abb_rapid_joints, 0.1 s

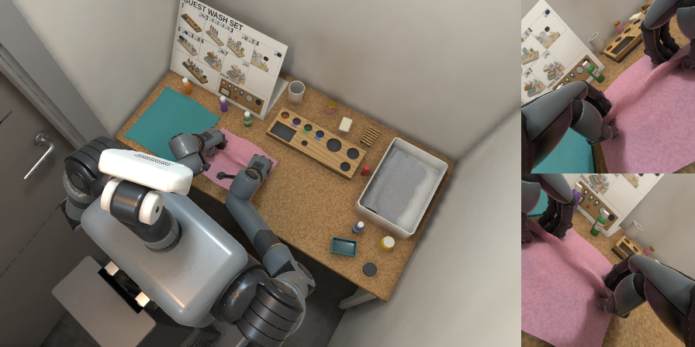R joints 21 5 -77 68 -19 -52 78, 426 125 19, 3 1 -100, 95 30 3, 23, tips 17 27 124, 25 67 124, 6 66 124, -14 67 121. L joints -25 20 -17 99 -5 -33 26, 399 288 19, 3 0 -100, -100 -4 -3, 25, tips 17 -26 124, 25 -67 125, 6 -68 125, -14 -68 121. Torso joints 854. Base. Camera 33 -242 1408, 27 24 -93, 66 -75 0
T_ROB_R: MoveAbsJ [20.6,5.4,-76.8,67.7,-18.8,-51.6,77.7], vmax, fine, tool0;
T_ROB_R: g_MoveTo 22.8;
T_ROB_R: Set_thumb [16.5,27.3,123.6];
T_ROB_R: Set_index [25.3,66.6,124.5];
T_ROB_R: Set_middle [5.6,66.5,124.4];
T_ROB_R: Set_ring [-14.4,66.9,120.9];
T_ROB_L: MoveAbsJ [-24.7,19.5,-17.2,98.7,-4.7,-33.4,26.0], vmax, fine, tool0;
T_ROB_L: g_MoveTo 25.4;
T_ROB_L: Set_thumb [16.8,-25.6,123.8];
T_ROB_L: Set_index [25.4,-67.4,124.6];
T_ROB_L: Set_middle [5.6,-67.5,124.7];
T_ROB_L: Set_ring [-14.5,-67.8,120.6];
Set_torso [854.3];
Set_base [0.0,0.0,0.0];

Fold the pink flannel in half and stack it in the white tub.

T_ROB_R: MoveAbsJ [20.6,5.1,-77.0,67.0,-19.3,-51.6,78.1], vmax, fine, tool0;
T_ROB_R: g_MoveTo 22.9;
T_ROB_R: Set_thumb [16.8,27.2,123.6];
T_ROB_R: Set_index [25.7,67.0,124.6];
T_ROB_R: Set_middle [5.6,67.2,124.5];
T_ROB_R: Set_ring [-14.6,66.3,121.0];
T_ROB_L: MoveAbsJ [-24.5,19.6,-17.3,98.3,-4.5,-33.3,25.9], vmax, fine, tool0;
T_ROB_L: g_MoveTo 24.5;
T_ROB_L: Set_thumb [16.8,-26.6,122.8];
T_ROB_L: Set_index [25.1,-67.9,124.6];
T_ROB_L: Set_middle [5.6,-68.4,124.7];
T_ROB_L: Set_ring [-14.3,-68.2,121.0];
